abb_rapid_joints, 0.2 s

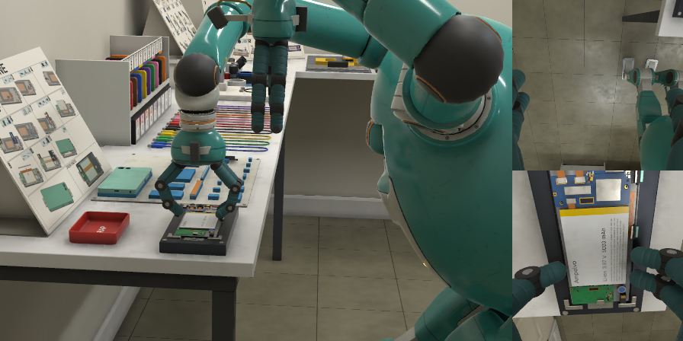R joints 137 23 -99 84 -69 71 83, 455 112 803, -2 0 -100, -100 -2 2, 55, tips 0 -37 135, 12 36 136, -12 36 136. L joints 133 117 -63 122 -55 115 -47, 321 382 1038, 0 0 -100, 0 -100 0, 126, tips 0 75 145, 12 -74 147, -12 -74 147. Torso joints 337. Base. Camera 250 1468 1251, 8 -96 -26, -100 -9 2
T_ROB_R: MoveAbsJ [137.3,23.0,-98.5,83.6,-68.8,71.2,82.5], vmax, fine, tool0;
T_ROB_R: g_MoveTo 55.3;
T_ROB_R: Set_thumb [0.0,-36.5,135.3];
T_ROB_R: Set_index [11.5,35.8,135.6];
T_ROB_R: Set_middle [-11.5,36.1,136.2];
T_ROB_L: MoveAbsJ [132.9,117.4,-63.3,121.7,-55.2,115.0,-47.1], vmax, fine, tool0;
T_ROB_L: g_MoveTo 126.1;
T_ROB_L: Set_thumb [0.0,75.1,145.4];
T_ROB_L: Set_index [11.5,-74.0,146.6];
T_ROB_L: Set_middle [-11.5,-74.0,146.6];
Set_torso [337.0];
Set_base [0.0,0.0,0.0];

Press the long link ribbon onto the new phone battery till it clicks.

T_ROB_R: MoveAbsJ [137.5,23.1,-98.3,83.4,-68.5,71.5,82.3], vmax, fine, tool0;
T_ROB_R: g_MoveTo 38.6;
T_ROB_R: Set_thumb [0.0,-26.5,129.3];
T_ROB_R: Set_index [11.5,25.8,130.6];
T_ROB_R: Set_middle [-11.5,26.1,130.2];
Set_base [-0.2,0.0,0.0];
